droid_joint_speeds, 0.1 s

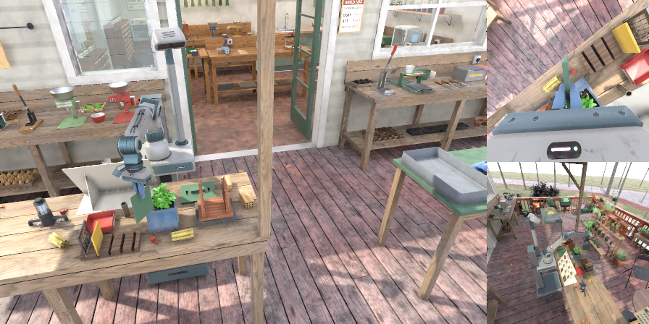R joints -11 45 -26 57 19 76 22, 719 -15 292, 10 -1 -100, -53 -85 -5, 7. Torso joints 592. Base. Camera 1790 224 1034, -85 16 -51, 20 98 -3

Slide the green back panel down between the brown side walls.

[-0.39, -0.05, -0.09, -0.04, 0.04, 0.16, 1.04, 1.00, 0.000, 0.000, 0.000, 0.00]
